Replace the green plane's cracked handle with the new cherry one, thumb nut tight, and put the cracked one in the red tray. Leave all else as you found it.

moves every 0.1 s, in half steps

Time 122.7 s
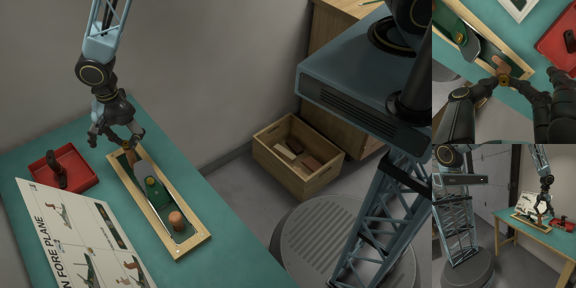C549 R414697425499600500407500538019t500477675i530595676m500520678r470598675e481532425

R499500502500610500500
R501500503499612502500
R501498503499612502500
R501500503499612502500
R501500503500612500500
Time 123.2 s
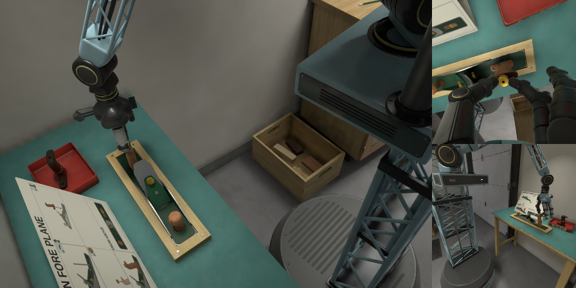C549 R414697425500600500471500596019t500477676i530595676m500519678r470598675e481534410

R501498503500610500500
R500498500499608502500
R500500500499608502500
R500498500500606500500
R500498500500602500500m500491497r500499500
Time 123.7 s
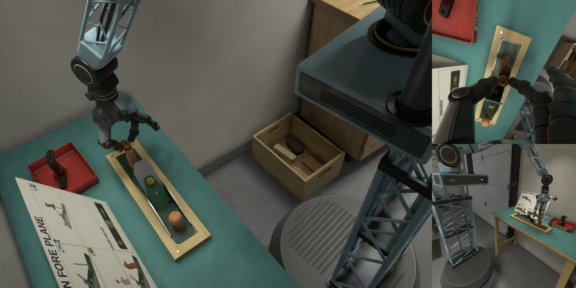C549 R414697425501600500570500571019t500477676i530595676m500519678r470598675e481538396

R500500500500600500500t500504499m500496499
R500500500499600502500t500499500m500499500r500501500
R500498500500582500500m500500499r500501500
R500500500500546500500t500498500m500500499
Rm500500499
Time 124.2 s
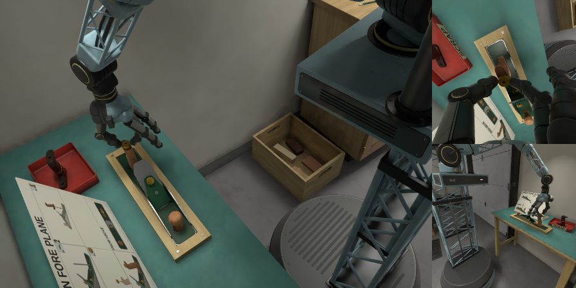C549 R414697425500600500599500514023t500475676i530595676m500522678r470598675e482543386

Rt500498500m500501500
Rt500497500m500502500
Rt500498500
hold
R502498501500482500500i500507497m500502500r500506497
